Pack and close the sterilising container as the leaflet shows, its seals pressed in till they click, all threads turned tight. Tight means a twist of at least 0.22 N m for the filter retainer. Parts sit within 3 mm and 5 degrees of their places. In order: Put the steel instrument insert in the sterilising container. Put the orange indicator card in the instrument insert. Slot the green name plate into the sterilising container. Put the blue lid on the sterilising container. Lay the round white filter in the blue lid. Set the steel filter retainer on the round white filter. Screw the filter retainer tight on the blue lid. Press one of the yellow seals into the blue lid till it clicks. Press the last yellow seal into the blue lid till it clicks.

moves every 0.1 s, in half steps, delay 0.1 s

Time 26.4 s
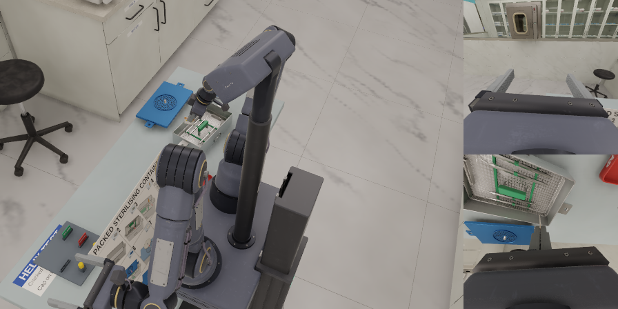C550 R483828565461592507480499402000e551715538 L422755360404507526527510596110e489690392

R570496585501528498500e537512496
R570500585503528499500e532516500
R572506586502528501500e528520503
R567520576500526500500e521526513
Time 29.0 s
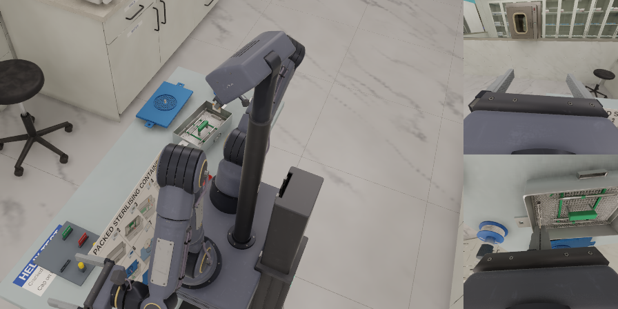C550 R508842595467592522445500416000e562729545 L422755360404507526527510596110e489690392

R501528498
R501520498
R501516498
R501514498
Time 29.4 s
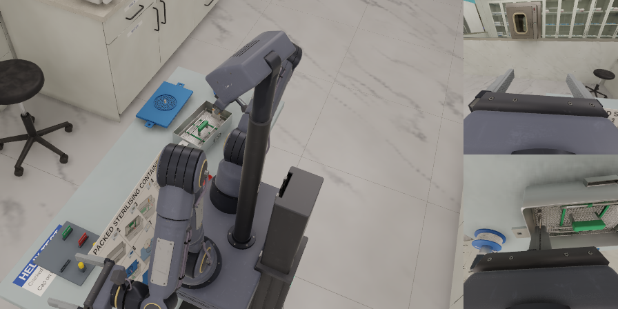C550 R508849595467592522445500416000e561733548 L422755360404507526527510596110e489690392

R498514499
hold
R501502498
hold
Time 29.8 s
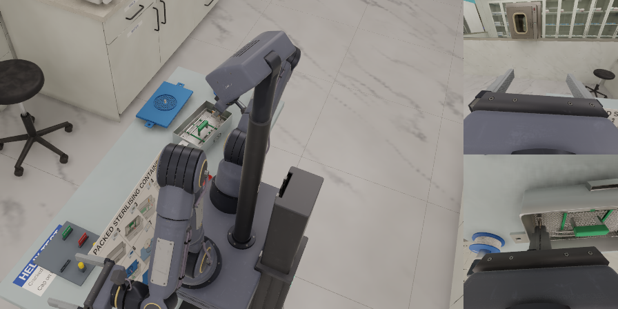C550 R508852595467592522445500416000e560735550 L422755360404507526527510596110e489690392

hold
R501498498
hold
hold
hold
R501498498500500500510
R501500498500500500508
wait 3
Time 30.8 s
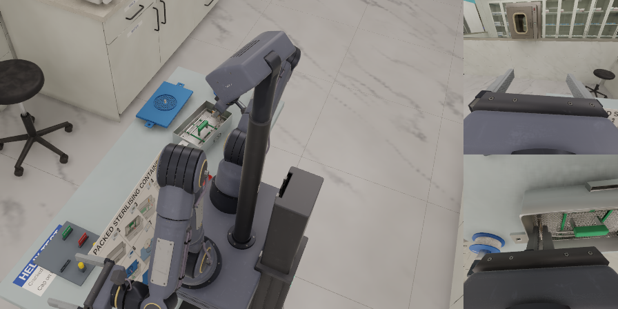C550 R508852595467592522445500416010e560735550 L422755360404507526527510596110e489690392

hold
hold
hold
R506482494
R514464490
